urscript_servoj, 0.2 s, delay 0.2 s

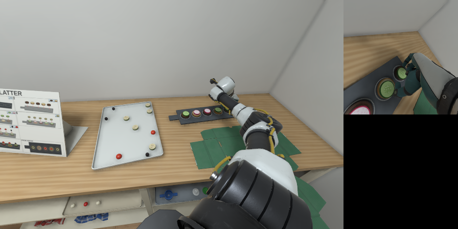R joints 5 70 59 34 -73 80, 279 -821 47, 0 0 -100, -19 -98 0, 34, tips 15 13 109, 16 81 110, 6 43 68, -10 42 59, -22 40 54. Torso joints 338. Base. Head -46 40. Camera 69 -69 586, 50 -55 -67, -72 -69 3
servoj([0.0944, 1.2264, 1.0285, 0.6008, -1.2726, 1.3968])
rq_move(166)
set_thumb([0.015, 0.013, 0.109])
set_index([0.016, 0.081, 0.110])
set_middle([0.006, 0.043, 0.068])
set_ring([-0.010, 0.042, 0.059])
set_little([-0.022, 0.040, 0.054])
set_torso([0.338])
set_base([0.000, 0.000, 0.0000])
set_head([-0.8087, 0.7012])

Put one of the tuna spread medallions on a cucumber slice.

servoj([0.2196, 1.1119, 1.2103, 0.4573, -1.3780, 1.2946])
rq_move(164)
set_thumb([0.015, 0.012, 0.110])
set_index([0.016, 0.081, 0.111])
set_middle([0.006, 0.044, 0.074])
set_ring([-0.010, 0.041, 0.065])
set_little([-0.021, 0.040, 0.059])
